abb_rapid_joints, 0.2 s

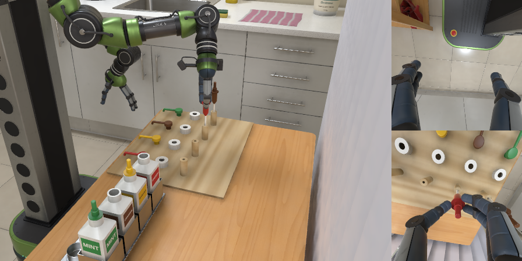R joints -27 25 72 -40 -100 -89, 585 -40 903, 0 0 -100, -34 94 0, 19, tips 0 -18 144, 12 17 146, -12 18 146. L joints 1 -33 96 0 -103 -1, 122 222 696, 0 0 -100, -100 0 0, 126, tips 0 75 145, 12 -74 147, -12 -74 147. Torso joints 702. Base. Camera 871 -1015 1394, -27 82 -50, 95 31 1
T_ROB_R: MoveAbsJ [-27.1,25.3,71.9,-40.2,-100.0,-89.3], vmax, fine, tool0;
T_ROB_R: g_MoveTo 18.7;
T_ROB_R: Set_thumb [0.0,-18.2,144.1];
T_ROB_R: Set_index [11.5,17.0,145.7];
T_ROB_R: Set_middle [-11.5,18.1,145.7];
T_ROB_L: MoveAbsJ [0.6,-33.4,96.0,-0.4,-102.7,-0.5], vmax, fine, tool0;
T_ROB_L: g_MoveTo 126.1;
T_ROB_L: Set_thumb [0.0,75.2,145.4];
T_ROB_L: Set_index [11.5,-74.1,146.5];
T_ROB_L: Set_middle [-11.5,-74.1,146.5];
Set_torso [702.2];
Set_base [0.0,0.0,0.0];

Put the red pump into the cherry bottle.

T_ROB_R: MoveAbsJ [-27.0,25.7,77.6,-41.1,-104.6,-93.4], vmax, fine, tool0;
T_ROB_R: g_MoveTo 3.9;
T_ROB_R: Set_thumb [0.0,-10.7,141.5];
T_ROB_R: Set_index [11.5,11.3,143.7];
T_ROB_R: Set_middle [-11.5,11.8,143.7];
Set_base [0.1,0.0,0.0];
